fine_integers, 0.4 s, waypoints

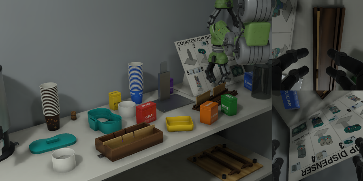R 654 -267 323, 0 0 -100, 46 89 0, 126, tips 18 -74 147, 18 74 147, -18 74 147, -18 -74 147. L 512 -84 93, 0 1 -100, -98 -21 0, 32, tips 18 24 146, 18 -24 146, -18 -24 147, -18 24 146. Base. Camera -715 1246 718, 77 -53 -35, -58 -82 -4
65371,-26745,32269,7495,30506,3,12610,1842,-7385,14667,1842,7366,14673,-1842,7366,14673,-1842,-7366,14673,51203,-8428,9257,-24424,19639,158,3152,1846,2377,14598,1842,-2375,14608,-1842,-2362,14651,-1842,2369,14627,0,0,0

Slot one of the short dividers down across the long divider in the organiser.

65366,-26656,32261,7498,30512,13,12610,1842,-7381,14668,1842,7362,14674,-1842,7362,14674,-1842,-7362,14674,51847,-11331,9057,-24543,19532,-27,3157,1847,2385,14596,1842,-2385,14603,-1842,-2347,14646,-1842,2380,14621,-54,-27,0
